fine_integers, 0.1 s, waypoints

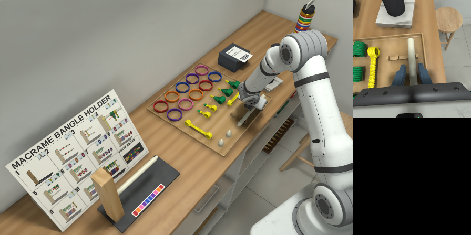R 586 -261 24, 17 -55 -82, -95 -30 0, 30. Base. Camera 15 547 1015, 54 -36 -76, -56 -83 0
58618,-26130,2392,21766,-15912,6866,3029,0,0,0

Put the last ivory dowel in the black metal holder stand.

58537,-26117,2215,21768,-15919,6871,3029,18,0,7
